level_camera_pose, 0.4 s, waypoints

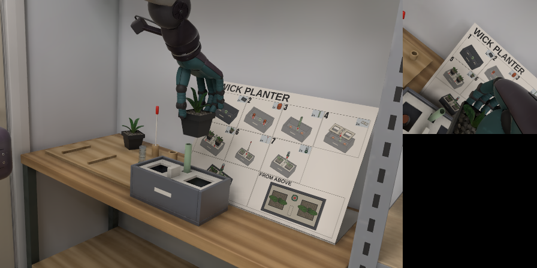R -5 181 854, 0 100 0, 59 0 81, 52, tips 15 13 124, 21 81 125, 4 81 125, -12 81 122, -28 90 109. Base. Camera 410, 2 26 96, 100 -7 0
R499545464500600500559500581052t500500500i500500500m500500500r500500500l500500500 B500500500

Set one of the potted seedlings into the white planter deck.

R503566460501600500561500579038t500515498i500491499m500495499r500497500
